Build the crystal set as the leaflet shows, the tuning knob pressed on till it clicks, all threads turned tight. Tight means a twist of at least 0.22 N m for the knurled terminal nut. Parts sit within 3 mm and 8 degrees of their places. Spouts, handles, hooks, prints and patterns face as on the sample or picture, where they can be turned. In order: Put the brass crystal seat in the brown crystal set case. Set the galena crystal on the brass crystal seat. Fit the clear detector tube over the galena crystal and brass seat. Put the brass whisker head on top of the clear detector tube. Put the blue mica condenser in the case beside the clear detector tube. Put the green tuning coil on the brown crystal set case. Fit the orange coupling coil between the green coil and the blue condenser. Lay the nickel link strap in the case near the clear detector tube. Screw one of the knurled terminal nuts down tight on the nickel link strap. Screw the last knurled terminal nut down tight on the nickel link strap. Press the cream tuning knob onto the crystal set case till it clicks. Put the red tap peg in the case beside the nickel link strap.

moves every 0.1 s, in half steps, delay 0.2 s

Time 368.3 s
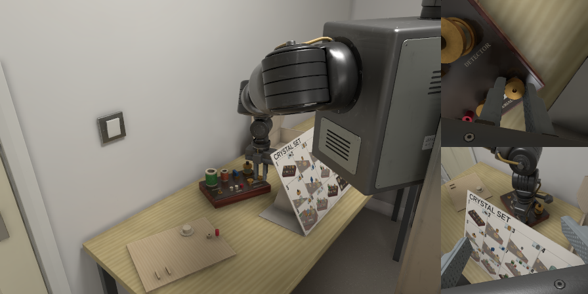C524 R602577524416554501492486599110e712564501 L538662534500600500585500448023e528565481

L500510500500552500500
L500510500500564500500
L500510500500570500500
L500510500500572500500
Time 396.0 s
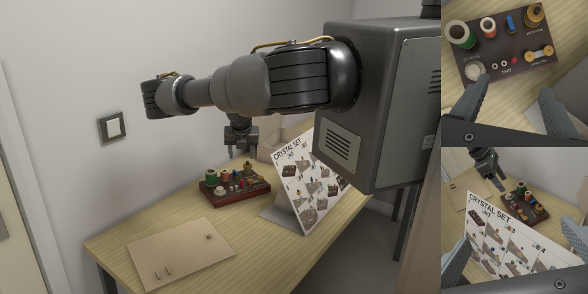C524 R602577524416554501492486599110e712564501 L518627514502592539600500494061e466555455

hold
hold
hold
hold
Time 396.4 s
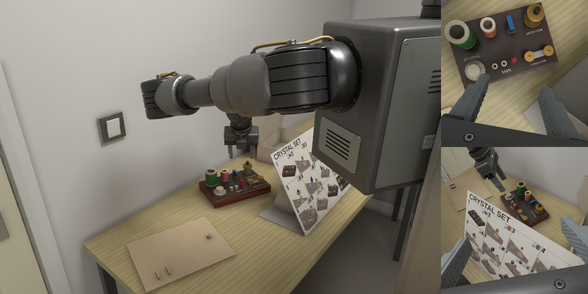C524 R602577524416554501492486599110e712564501 L518628514502592539600500494061e466555455

done
